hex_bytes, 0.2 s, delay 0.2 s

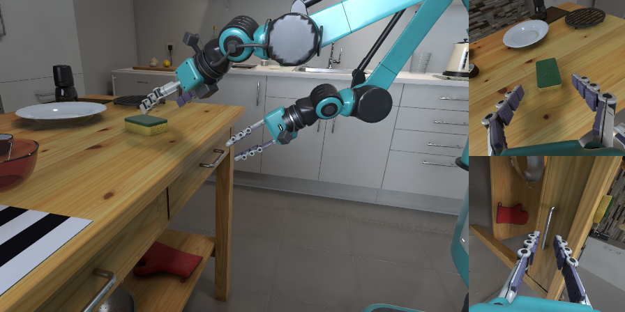R 16 267 779, -80 56 21, -54 -83 14, 31. L -160 142 713, -67 58 46, 57 0 82, 99. Camera 348, 1 35 94, 100 -3 0

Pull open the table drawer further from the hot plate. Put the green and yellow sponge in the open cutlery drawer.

7FF7F58D1800800800BBA7FB80E95A800800800258
